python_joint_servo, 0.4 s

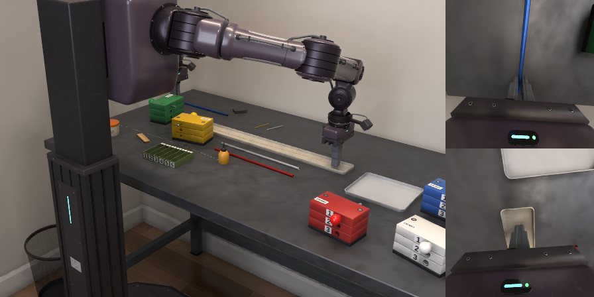R joints 73 64 -91 80 -72 -5 14, 483 -420 819, 0 0 -100, -100 -2 0, 0. L joints 90 31 -133 48 -55 27 -153, 606 379 814, 0 0 -100, -100 -3 0, 7. Torso joints 738. Base. Camera -856 -1112 1502, 70 59 -40, 65 -76 1
right.servo_j([1.266, 1.111, -1.587, 1.390, -1.257, -0.081, 0.248])
right.gripper.move(0.000)
left.servo_j([1.574, 0.546, -2.319, 0.840, -0.959, 0.474, -2.668])
left.gripper.move(0.007)
torso.move(0.738)
base.move(0.000, 0.000, 0.000)

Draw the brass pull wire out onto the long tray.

right.servo_j([1.266, 1.111, -1.587, 1.387, -1.256, -0.080, 0.245])
right.gripper.move(0.022)
left.servo_j([1.573, 0.547, -2.318, 0.843, -0.959, 0.471, -2.666])
left.gripper.move(0.025)
